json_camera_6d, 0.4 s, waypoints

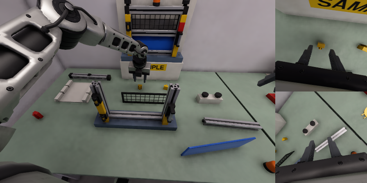R 445 -19 353, 11 37 92, 84 47 -28, 37. L 14 -70 636, 3 55 84, 99 12 -12, 48. Base. Head 15 45. Camera 478, 0 -71 -71
{"right": {"position": [0.445, -0.019, 0.353], "rotation": [0.537, -0.804, 0.256, 0.837, 0.468, -0.284], "gripper": 0.037}, "left": {"position": [0.014, -0.070, 0.636], "rotation": [0.169, -0.829, 0.533, 0.985, 0.125, -0.118], "gripper": 0.048}, "base": [0.000, 0.000, 0.000], "head": [0.260, 0.785]}

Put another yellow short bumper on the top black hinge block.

{"right": {"position": [0.445, -0.020, 0.352], "rotation": [0.537, -0.804, 0.256, 0.837, 0.468, -0.284], "gripper": 0.037}, "left": {"position": [0.016, -0.040, 0.682], "rotation": [0.159, -0.826, 0.541, 0.987, 0.112, -0.119], "gripper": 0.048}, "base": [0.000, 0.000, 0.000], "head": [0.260, 0.785]}
